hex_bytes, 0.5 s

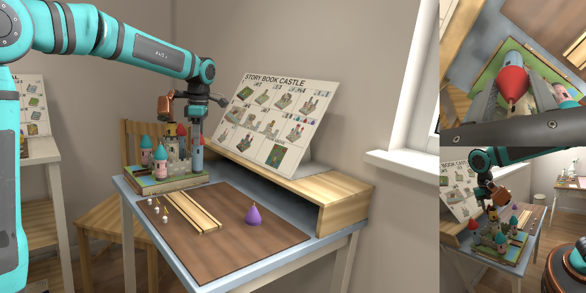R -61 264 943, 0 100 1, -12 1 -99, 43. Camera 415, 1 29 96, 100 -4 0

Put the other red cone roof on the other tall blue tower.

7FE8038068158087FFA15
